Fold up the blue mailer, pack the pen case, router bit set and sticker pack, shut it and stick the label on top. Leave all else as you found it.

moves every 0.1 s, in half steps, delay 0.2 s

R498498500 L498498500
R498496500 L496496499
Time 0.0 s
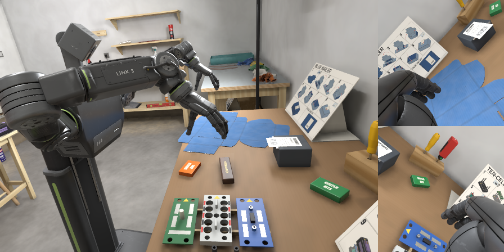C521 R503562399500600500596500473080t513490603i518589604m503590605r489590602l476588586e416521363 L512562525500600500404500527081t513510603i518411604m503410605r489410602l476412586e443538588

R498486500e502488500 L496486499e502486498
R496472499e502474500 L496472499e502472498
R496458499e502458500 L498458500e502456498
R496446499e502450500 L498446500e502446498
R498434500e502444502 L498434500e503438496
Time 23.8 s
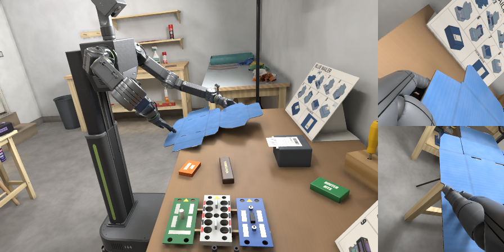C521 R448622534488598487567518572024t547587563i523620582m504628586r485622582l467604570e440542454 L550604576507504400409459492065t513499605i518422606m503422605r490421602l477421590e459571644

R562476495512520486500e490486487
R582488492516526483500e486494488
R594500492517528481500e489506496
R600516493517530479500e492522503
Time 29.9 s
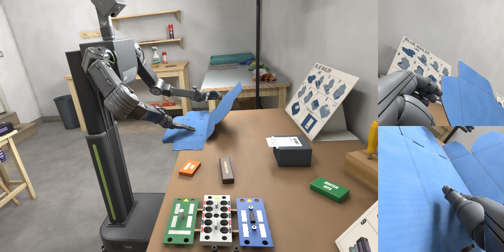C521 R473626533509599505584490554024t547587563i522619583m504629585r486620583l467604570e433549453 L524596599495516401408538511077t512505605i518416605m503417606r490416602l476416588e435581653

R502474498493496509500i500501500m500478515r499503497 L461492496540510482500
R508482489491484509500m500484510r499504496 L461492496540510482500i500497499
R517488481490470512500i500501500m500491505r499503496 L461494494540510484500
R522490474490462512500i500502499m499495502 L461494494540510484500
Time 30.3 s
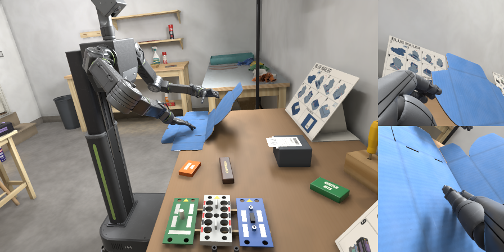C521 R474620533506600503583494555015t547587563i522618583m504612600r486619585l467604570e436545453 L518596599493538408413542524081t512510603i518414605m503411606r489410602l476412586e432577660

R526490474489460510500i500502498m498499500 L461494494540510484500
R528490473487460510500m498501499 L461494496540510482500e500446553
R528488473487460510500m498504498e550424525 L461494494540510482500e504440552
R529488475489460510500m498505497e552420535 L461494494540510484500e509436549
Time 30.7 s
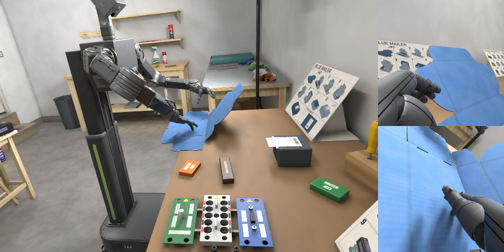C521 R478619529500600498569502572015t547587563i522620582m505609602r485621582l467604570e441535453 L512595598493560420419542539081t512510603i518411604m503411606r489410602l476412586e429571669

R525486478489462510500m498507496e558416546 L461494494540510484500
R525486476489464508500m500511492e562408561 L463494494538510484500e510458525
R525486476489466506500m501510492e552422561 L465496495538510484500e517440530
R528488473489466506500m501507493 L463496495536508484500
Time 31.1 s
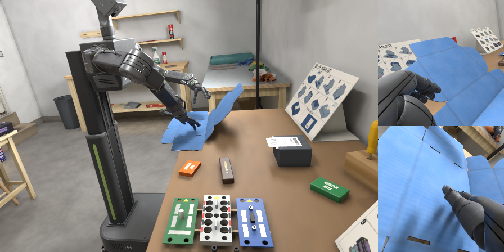C521 R483617524496599490549510586018t547587563i522620581m502616598r485621582l467604570e450521458 L505595598496578438425539554081t512510603i518411604m503411606r489410602l476412586e430559678

R527488478491466505500m501505495 L463494495536508484500
R516502485495474505500m500505494 L460496492536510484500
R503518493e487550480 L460496490540510484500
R497532492500494502500e487550484 L458496490542510484500
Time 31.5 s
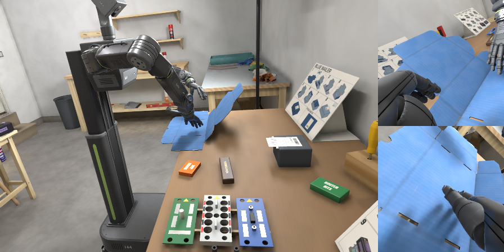C521 R488615520496598483530517594023t547587563i522620581m504626589r485621582l467604570e456511465 L500595598501590457432532566081t512510603i518411604m503411606r489410602l476412586e432549683

R494536489e485550484 L460498492540508482500
R494534487e483548484 L449502481523506480500
R494532485m500499501e484542486 L432508466503502477500
R492526487m500499502r500500501 L416514452484500476500
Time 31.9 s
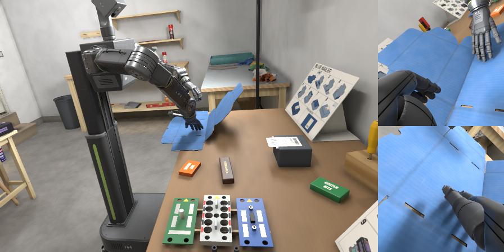C521 R488620518495598483526518595026t547587563i522620581m503631583r485621582l467604570e454520462 L493595597509598480438521576081t512510603i518411604m503411606r489410602l476412586e432548684

Rr500499501 L408518443472498474500
Ri501498502m500495507r501497504 L406520439466498473500
R497512496i501498503m501493509r501497503 L404520440465498471500
Ri501498503m501492510r501497504 L402520442465498471500
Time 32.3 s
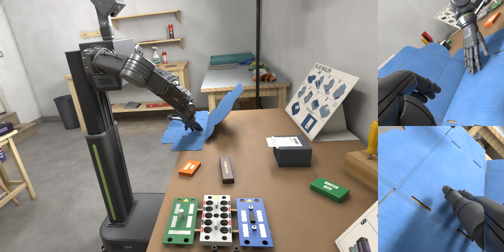C521 R488622517497599486526514595030t547587563i522623577m503636576r484625578l467604570e451525459 L479598588523593471442537573081t512510603i518411604m503411606r489410602l476412586e423554683

Ri501497504m500492511r501497504 L404522442466498473500
Ri501496505m500491512r501496504 L420530439468496475500
Ri501496505m500490513r501496504 L440540438470494476500
Ri501495506m500488514r501496504 L460550437472492478500
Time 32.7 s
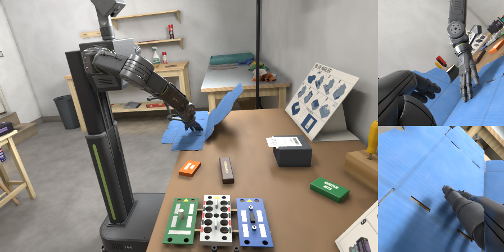C521 R488622517497599487527514595029t547587563i522623578m504635578r485624579l467604570e450525458 L463601577539579453450561561081t512510603i518411604m503411606r489410602l476412586e396567674

Rm500487515r501496504 L473554439475492480500
Rm500486515r501497503 L483540454481494485500
Rr501496503 L492522475
Rm500486515r501497502
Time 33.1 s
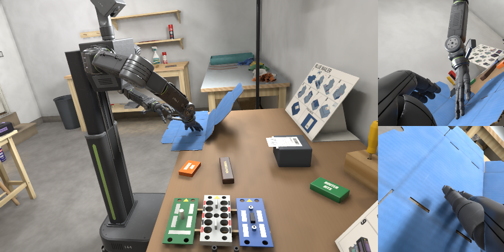C521 R488621517498599487527513596028t547587563i522622580m504633580r485622581l467604570e450525458 L456609566551564443457577548081t512510603i518411604m503411606r489410602l476412586e378575656

Rm500484516r501496502
Ri501496504m500483517r500498500 L500500500
Rr500499499
Ri501495505m501482518r500500499
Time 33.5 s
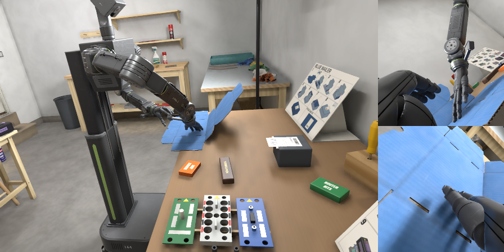C521 R488621518498599487526513596027t547587563i522621581m504633581r485622581l467604570e450526458 L456610564553561442459579545081t512510603i518411604m503411606r489410602l476412586e376577651

Rm501481519r500502497
Rm501480519r500499502 L502500498
Rm501481518r500500501
Rm501481519
Rm501480519r500499502 L502500500
Rm501479520
hold
Rm500478520r500499502 L501504496
Rm500477521 L504512489500498500500
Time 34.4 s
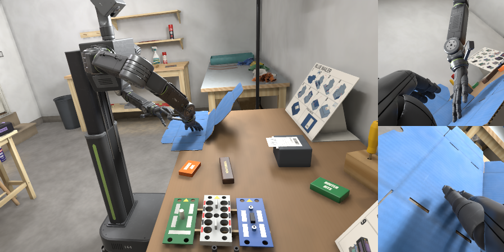C521 R488621517498599488527513596027t547587563i523620581m504633581r485622581l467604570e450526458 L456610564553562442459579546081t512510603i518411604m503411606r489410602l476412586e376577651

Ri500496505m501476521 L509520482
Rm501475521 L515522480
Rm501475522 L519518481
Ri500497503m501474522r500498502 L526510482
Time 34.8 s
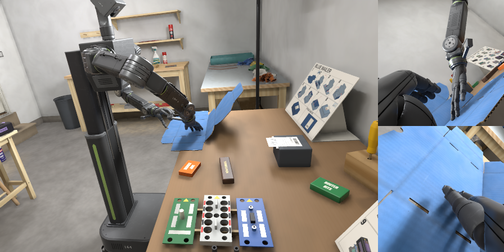C521 R488621518498599488527513596026t547587563i523620582m503632582r485622582l467604570e450526458 L457613562554561442458579545081t512510603i518411604m503411606r489410602l476412586e377578649

Ri500497503m501473522 L530492481505500503500
Rr500499501 L529462479512498510500
Rm501472522r500499500 L527442480521494519500
Rm501472522r501500500 L530444483528492526500
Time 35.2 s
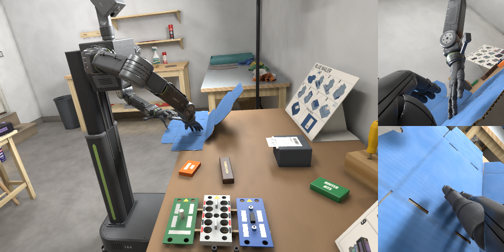C521 R488621518498599488526512596026t547587563i523620583m504631583r485621583l467604570e450526458 L462614559553563443457578546081t513512603i518411604m503411606r489410602l476412586e380582646

Ri501498502m502471522 L536456486531490532500t498493502
Rm502471522 L541468488533490533500t497491503
L545476489533490533500t497489504
Ri501499501m502471522r500500499 L545484489533492533500t496490503
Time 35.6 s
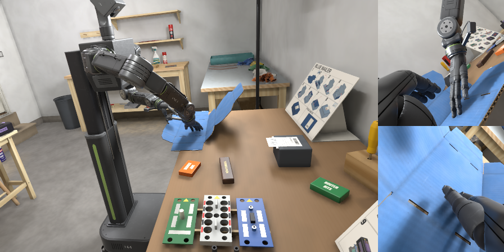C521 R488621518498599488527512596025t547587563i522619583m503631583r486621582l467604570e450526458 L466606557544579457443561555081t515516601i518411604m503411606r489410602l476412586e386584647

L547488489531492534500t496488504
Ri501500500m503471522 L549494489531492534500t496487504
L551500490531492534500t496487504
Ri501500500r500500501 L553506490532492536500t497488504e601518432
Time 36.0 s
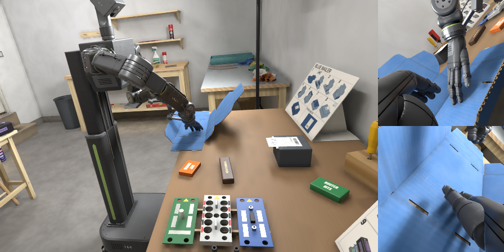C521 R488621518498599488527512596025t547587563i522619583m502630584r486621582l467604570e450526458 L473603556528593475430537561081t514515602i518411604m503411606r489410602l476412586e399590639

Ri501500500m504471522 L551504478525496533500t497489503e643498468
Ri501500499r499500500 L549510478523498529500e719448546
L549518493520498525500t500492502e741406579
Ri501500499 L556530512522494523500e706390568
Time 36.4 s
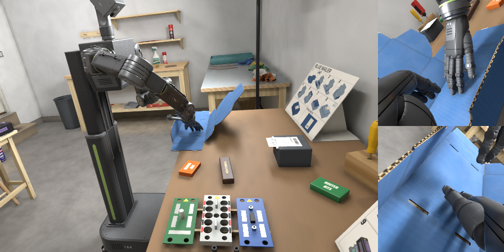C521 R488621518498599488527512596025t547587563i522620582m502630584r486621582l467604570e450526458 L481604554508599492422511562081t510508604i518411604m503411606r489410602l476412586e417593629

Ri501501500m504470522 L566540510517494522500t501495501e642408527
Ri500500501 L555534504513494516500t498497501e594432508
Ri499500500 L517506506503492506500e557450516
L475482512497490496500t495496501i500502501m500501500r500502500l500501501e530462528
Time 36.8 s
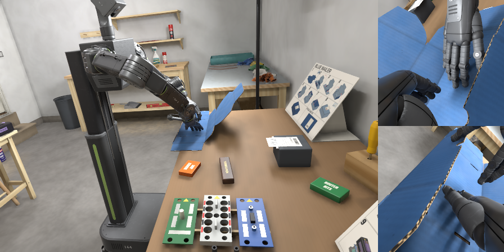C521 R488621517498599488527512596026t547587563i524621581m504630584r485621582l467604570e450526458 L490609554495600504421493560081t515506604i518411604m503411606r489410602l476412586e453578639

L448476516495490493500t494496501e513472532
L444488515495490497500t497498500i500503501m500503500r500504500l500502501e508480525
L455510513501492504500t499496501m500501500r500505500l500503502e510484515
Rm503471522 L471524510505496509500t500491502i500503501m500501500e511486506
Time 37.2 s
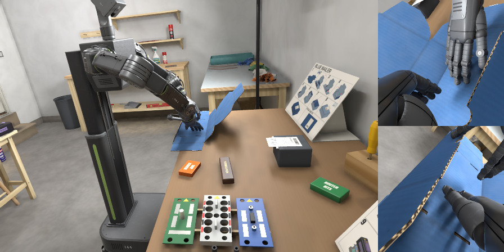C521 R488621518498599488527512596025t547587563i522620581m504630584r485621582l467604570e450526458 L486607556496600503417495556081t513505605i518413605m503412606r490412602l476414587e460571642

L479532509508498513500t500490502i500503501e510488500
L481532509508500511500t500490501i500504501m500502500r500502500l500502501e508490501
L479534509505500507500t500492500i500504501m500503500e509488505
L481534511503500504500t500493500i500503501e507490507
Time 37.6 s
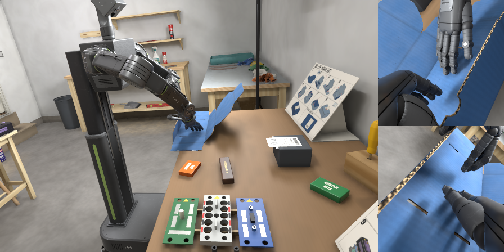C521 R488621517498599488527512596025t547587563i522620581m504630584r485621582l467604570e450526458 L480611558491599506416489553071t513498606i518416606m503413606r490416602l476416588e462568644

L485536510i500502500m500502500r500501500e499496508
L489532508t500495499i500503500m500503500r500502500l500501501
Lt500514498i500496499m500501500r500499500l500499500
Lt499518498i500497499
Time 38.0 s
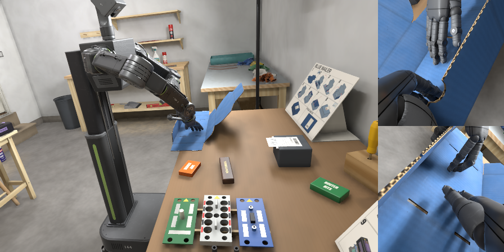C521 R488621517498599488527512596025t547587563i522620581m503630584r485621582l467604570e450526458 L478616559490599507416487553060t513490607i517420607m503416605r490418602l476418589e463567645

L496520503t499520497i501498499
Lt499512497m500505502
Lt500499500m500504502r500503500l500502501
R497510496 Lt500489503i500502501m500505502r500504500l501503502
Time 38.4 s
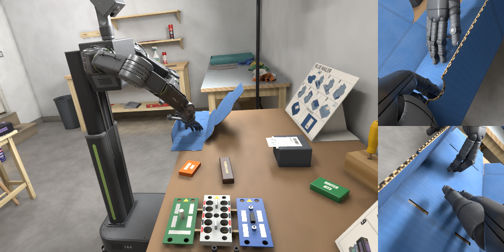C521 R488621518498599488527512595025t547587563i522620581m503630584r485621582l467604570e450526458 L477617560492599506416490553080t512508604i517417606m503414604r490417602l476417588e462567646

R499490506m505470522e514486512 Lt500487503
R502474514e509484507 Lr500502500
R501466510m505473519e500490498
R497458492494500503500m503475514e479492479 Lt500497500r500501500
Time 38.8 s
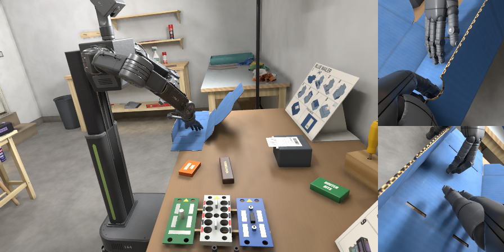C521 R488619519497599487527513595023t547587563i522620581m504625590r485621582l467604570e450525458 L477617560492600505416490553071t512500606i517418606m503414604r490420602l477421590e462567646

R490440459508504499500m501486507e442484448 Ll499499500
R483420430519508495500m499506497
R479410414529510492500m497523487
R480418422527508492500m496523485 Li501501500m501504501
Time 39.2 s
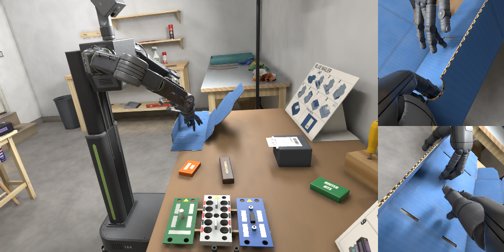C521 R488611516497599488528512595010t547587563i522620581m508599606r485621582l467604570e446524454 L477616559492600505416490553067t512497606i517419606m503415604r490421602l477421590e462567646

R486446449519506493500m497515488
Rm499507493
Rm500506494 Lt500501500i501501500m501504501r500501500
Lt500502499i501500500
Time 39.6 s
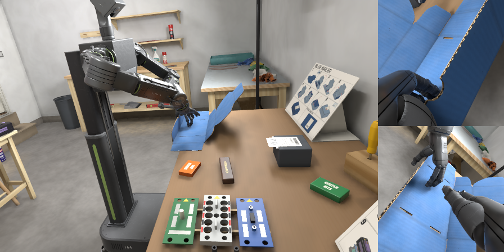C521 R485598504502600503533497595022t547587563i522620581m504624591r485621582l467604570e427522442 L477616559492600505416490553067t512496606i517419606m503415604r490421602l476421590e462567646

Lt500503499
Lt500503499
Lt500503500r500501500l500501500
R500502502 Li501499500
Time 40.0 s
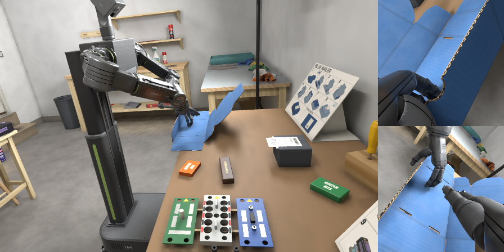C521 R485598504502600503533497594025t547587563i522620581m504629586r485621582l467604570e426522441 L477617559492600505416490553069t512499605i517419606m503415604r490422602l476421590e462567646

Lt500502500
hold
Lt500499500
Lt500498500i501500500
hold
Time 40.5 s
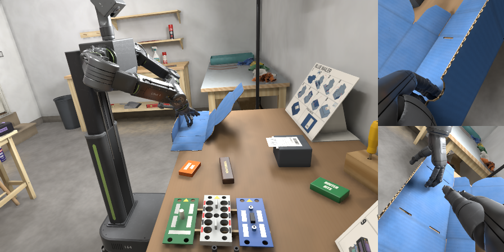C521 R485598504502600503533497594025t547587563i522620581m504629586r485621582l467604570e426522441 L477617559492600505416490553071t513500605i517419606m503415604r490423602l476422590e462567646

Lt500499500
Rt506496502i500498503m500499501 Lt500501500
Rt518477514i498489512m500492508r501497504
Rt515452529i497481517m500478515r502491509l502495505
Rt490431538i496474518m499472516r504479516l505493508
Rt452423528i497482511m499473511r504476515l508489511
Rt455447514i498487506m500484505l508487511
